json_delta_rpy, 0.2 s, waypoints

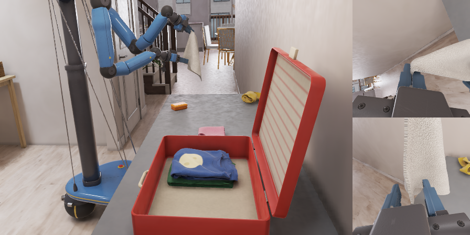R 562 -13 253, 88 36 -32, 38 -93 0, 44. L 618 -2 432, 73 36 -57, -51 -26 -82, 6. Base. Camera 109 -2039 574, 18 93 -32, 98 -20 -4

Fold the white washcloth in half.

{"right": {"position": {"x": 0.0, "y": 0.0, "z": 0.1}, "rotation": {"roll": 0.0, "pitch": 0.0, "yaw": 0.2}, "grip": 0.04}, "left": {"rotation": {"roll": -0.1, "pitch": 0.0, "yaw": 0.0}, "grip": 0.00}, "base": {"forward": -0.2, "left": 0.5, "turn_left": 0.0}}
